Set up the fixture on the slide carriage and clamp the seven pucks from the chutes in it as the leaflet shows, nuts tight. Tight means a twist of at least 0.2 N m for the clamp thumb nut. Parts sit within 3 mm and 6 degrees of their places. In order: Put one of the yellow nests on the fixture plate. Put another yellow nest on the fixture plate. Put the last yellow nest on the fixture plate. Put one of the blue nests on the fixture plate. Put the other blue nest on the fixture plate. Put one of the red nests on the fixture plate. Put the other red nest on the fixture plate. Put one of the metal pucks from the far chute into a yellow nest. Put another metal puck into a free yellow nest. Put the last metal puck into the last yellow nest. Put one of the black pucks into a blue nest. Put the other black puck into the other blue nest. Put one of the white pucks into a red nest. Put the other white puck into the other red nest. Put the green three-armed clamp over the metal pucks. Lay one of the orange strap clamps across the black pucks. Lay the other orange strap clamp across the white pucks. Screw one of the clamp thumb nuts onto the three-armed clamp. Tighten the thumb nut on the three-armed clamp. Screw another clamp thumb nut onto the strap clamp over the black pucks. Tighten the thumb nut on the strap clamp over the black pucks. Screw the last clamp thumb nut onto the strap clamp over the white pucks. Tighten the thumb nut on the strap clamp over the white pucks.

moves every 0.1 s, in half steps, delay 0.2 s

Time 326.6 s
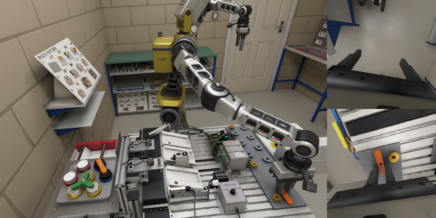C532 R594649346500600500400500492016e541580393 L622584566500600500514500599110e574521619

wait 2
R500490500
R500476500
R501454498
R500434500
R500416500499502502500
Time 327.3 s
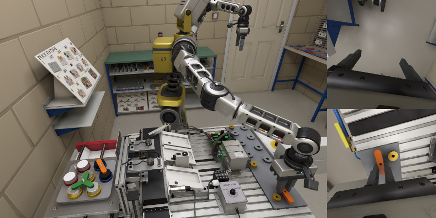C532 R594646346500600500400500492016e540579393 L622584566500600500514500599110e574521619

R500406500499506502500
R500400500500506500500
R500400500500506500500
R500400500502506501500
R502404501502506501500
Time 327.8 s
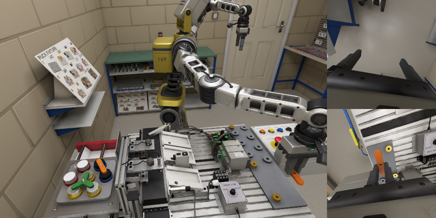C532 R594621346500600499400500495016e537571391 L622584566500600500514500599110e574521619

R502414501500506500500
R500426500500506500500
R500448500
R500470500500502500500
R500488500
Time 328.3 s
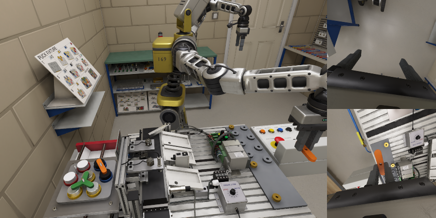C532 R594597346500600500400500501016e541563392 L622584566500600500514500599110e574521619

R500496500
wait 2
B500500499
B500500491
B500500477
R498502499 B500500460
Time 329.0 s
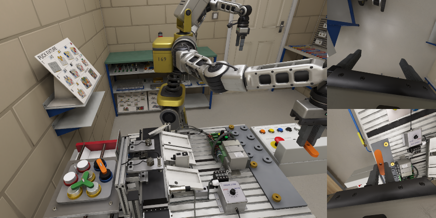C532 R594595346500600500400500502016e542561392 L622584566500600500515500599110e574521619

R496502498 L499500497 B500500447
R496500498 L500500496 B500500438
B500500433
R498498499 B500500432
B500500436
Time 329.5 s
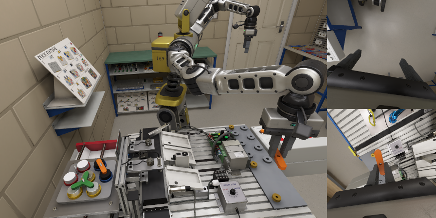C532 R570595337500600500401500515016e521562389 L627584551500600500528500596110e589521608

R500500500 B500500444
B500500456
L501500503 B500500471
R504500502 B500500488
R506500501 L501500503
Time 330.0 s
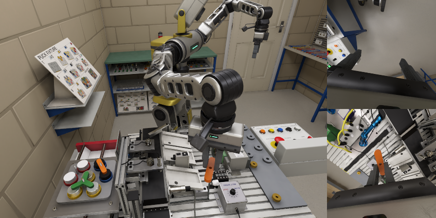C532 R522595329501600500408501539016e492561391 L631584522500600500551500586110e607521589

L501500503
R500498500
hold
hold
hold
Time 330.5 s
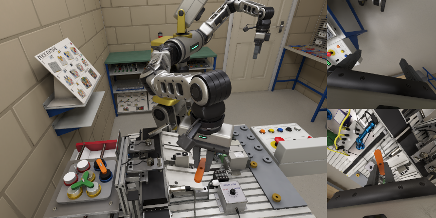C532 R519595329500600500409500541016e490561392 L632584520500600500552500585110e609521588

R492500507
R482500518
R466498534
R449498551
R433496561
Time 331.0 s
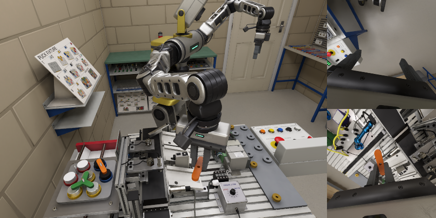C532 R518595330500600500409500541016e486562392 L632584520500600500552500585110e609521588

R422496565
R414498558
R409498551
R403498540
R398498528
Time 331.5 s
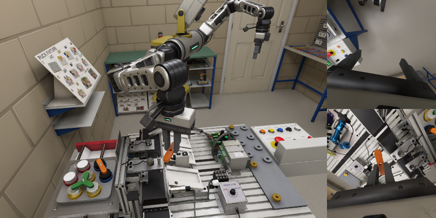C532 R498594346500600499409500541016e458562402 L631584520500600500552500585110e609521588

R396500517
R397500510e457472548
R397502506e465470545
R395504507499502502500e469484541
R396510512
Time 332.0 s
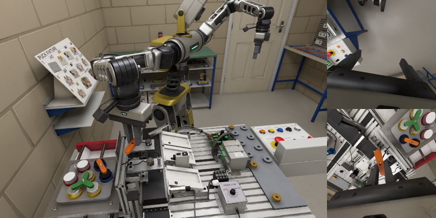C532 R471594353501600500409500541016e441557416 L631584520500600500552500585110e609521588

R399516516
R400522518
R403526522
R405532527e478512536
R410540530
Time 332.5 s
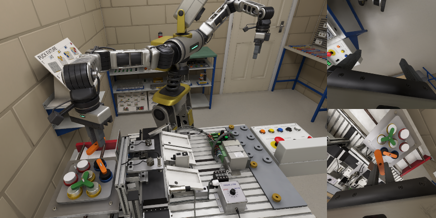C532 R443598357500600500409500542016e433554427 L631584520500600500552500585110e609521588

R421556526
R434570521
R456574517
R476570508
R489552504e497528501
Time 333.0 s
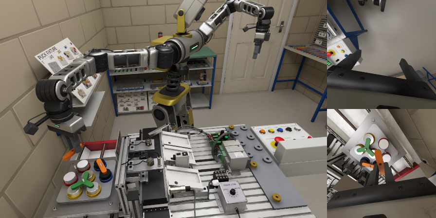C532 R420611364500600500409500542016e429558435 L631584520500600500552500585110e609521588

R497532501e499518502
R500514500
R500504500
hold
hold
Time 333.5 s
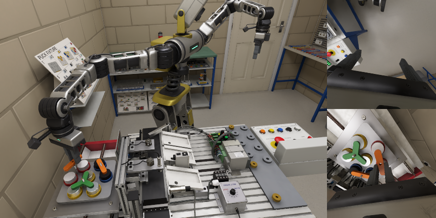C532 R416624365500600500409500542016e428563436 L631584520500600500552500585110e609521588

hold
R503504499
R505510498500502500500
R504514497
R501516498
R500520500
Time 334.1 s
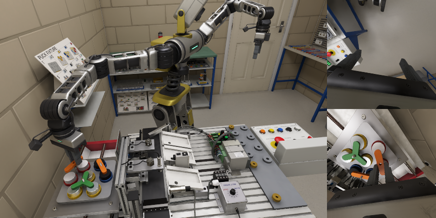C532 R417625365500600500410500543016e428563436 L631584520500600500552500585110e609521588

R500522500
R500520500
R500516500
R500510500
hold
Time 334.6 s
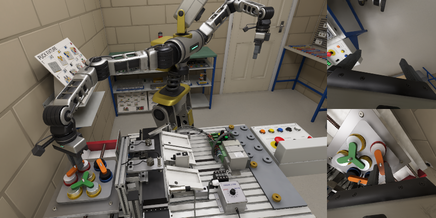C532 R417631365500600500410500543016e428565435 L631584520500600500552500585110e609521588

hold
R500502500500500500510
R500502500500500500509
hold
hold
hold
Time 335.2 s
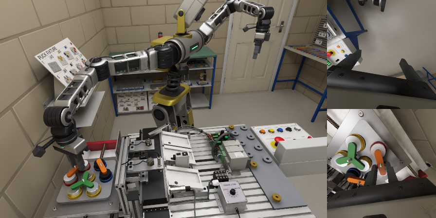C532 R417631364500600500410500543026e428565435 L631584520500600500552500585110e609521588

hold
R500488500
R500472500
R500446500
R502424501e498476504
R513408500501494498500e500476504
R529404501501488498509
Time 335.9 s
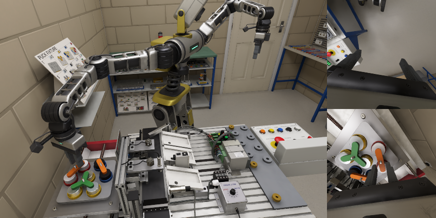C532 R417625364500600500410500543025e428563436 L631584520500600500552500585110e609521588

R556418498500478500500
R581436497500470500500
R595450497502464501500
R598460499502462501500
R600468500500462500500
